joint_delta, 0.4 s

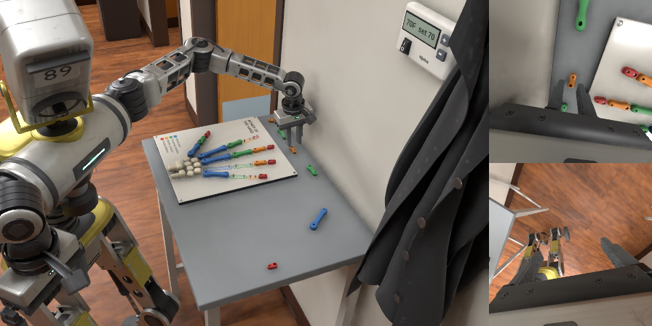R joints 6 112 27 127 -52 100 -135, 264 -305 295, 0 0 -100, 0 -100 0, 110. L joints 96 85 -110 78 -90 72 -55, 388 588 43, 8 7 -99, -75 -66 -11, 24. Torso joints 413. Base. Camera 668 -577 910, -28 73 -63, 93 37 1

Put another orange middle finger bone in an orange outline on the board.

L467488487487512455494500
